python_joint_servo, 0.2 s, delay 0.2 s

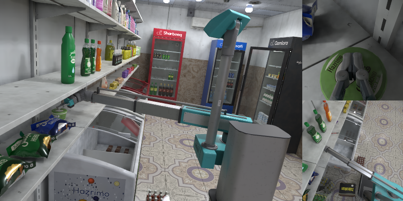R joints -74 276 293 71 -77 94, 184 1100 1200, -82 48 -32, 50 86 0, 0. Torso joints 763. Camera -1132 526 1646, 97 -1 -24, 2 -99 11
arm.servo_j([-1.287, 0.276, 0.293, 1.233, -1.339, 1.649])
arm.gripper.move(0.000)
torso.move(0.763)

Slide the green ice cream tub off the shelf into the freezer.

arm.servo_j([-1.289, 0.277, 0.294, 1.176, -1.342, 1.663])
